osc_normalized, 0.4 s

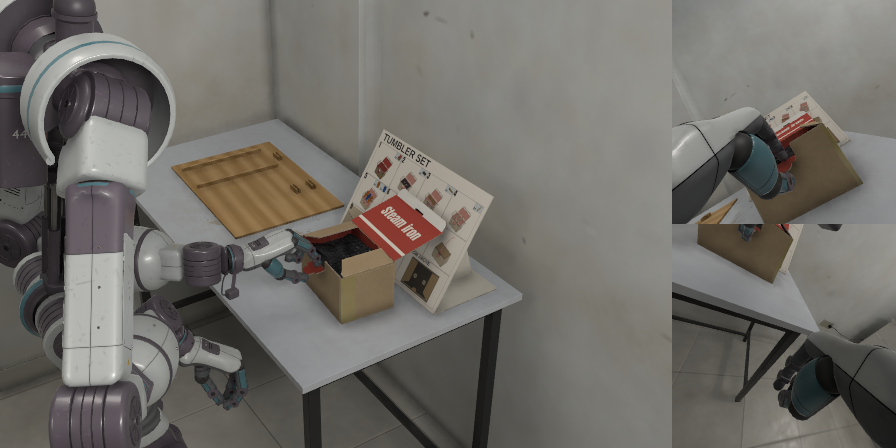R 170 -195 683, 1 -1 -100, 90 -43 1, 0, tips 18 49 150, 33 65 155, 5 65 155. L 450 -64 833, 70 -4 -71, -71 2 -70, 11, tips 21 -36 154, 23 -80 155, 9 -54 93. Base. Camera -301 -1492 1926, 43 74 -52, 86 -51 -1

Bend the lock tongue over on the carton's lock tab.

[0.000, 0.000, 0.000, 0.000, 0.000, 0.000, 1.00, 0.029, 0.166, -0.065, -0.017, -0.116, -0.052, 0.007, -0.060, -0.029, 0.031, -0.003, 0.009, -0.004, -0.036, 0.001, 1.00, 0.004, -0.036, -0.005, 0.005, 0.024, -0.005, 0.000, 0.000, 0.000, 0.000, 0.000, 0.000]
